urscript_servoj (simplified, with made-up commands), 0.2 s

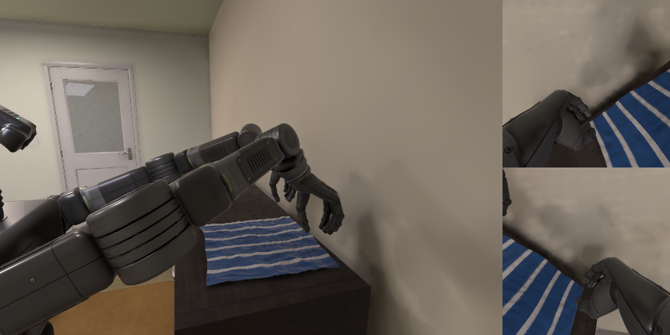R joints 118 13 -101 51 -91 75 -137, 659 -102 92, -1 0 -100, 100 -7 -1, 27, tips 15 26 124, 21 68 126, 4 68 125, -12 69 122, -28 71 109. L joints 109 13 -82 42 77 -77 25, 685 128 86, 0 0 -100, -100 8 0, 22, tips 15 -29 124, 21 -66 125, 4 -67 125, -12 -69 122, -28 -71 109. Torso joints 313. Camera 345 -585 346, 30 93 -20, 95 -31 0
right: servoj([2.0654, 0.2206, -1.7656, 0.8847, -1.5912, 1.3106, -2.3973])
right: rq_move(183)
right: set_thumb([0.015, 0.026, 0.124])
right: set_index([0.021, 0.068, 0.126])
right: set_middle([0.004, 0.068, 0.125])
right: set_ring([-0.012, 0.069, 0.122])
right: set_little([-0.028, 0.071, 0.109])
left: servoj([1.9083, 0.2264, -1.4293, 0.7293, 1.3438, -1.3493, 0.4377])
left: rq_move(195)
left: set_thumb([0.015, -0.029, 0.124])
left: set_index([0.021, -0.066, 0.125])
left: set_middle([0.004, -0.067, 0.125])
left: set_ring([-0.012, -0.069, 0.122])
left: set_little([-0.028, -0.071, 0.109])
set_torso([0.313])

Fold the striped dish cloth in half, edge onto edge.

right: servoj([2.0472, 0.2101, -1.7680, 0.8492, -1.5979, 1.2913, -2.4172])
right: rq_move(181)
right: set_thumb([0.015, 0.025, 0.124])
right: set_index([0.021, 0.069, 0.126])
right: set_middle([0.004, 0.067, 0.125])
right: set_little([-0.027, 0.071, 0.109])
left: servoj([1.9088, 0.2304, -1.4308, 0.7391, 1.3399, -1.3463, 0.4464])
left: rq_move(182)
left: set_thumb([0.015, -0.025, 0.125])
left: set_index([0.021, -0.068, 0.126])
left: set_middle([0.004, -0.068, 0.126])
left: set_little([-0.027, -0.070, 0.109])
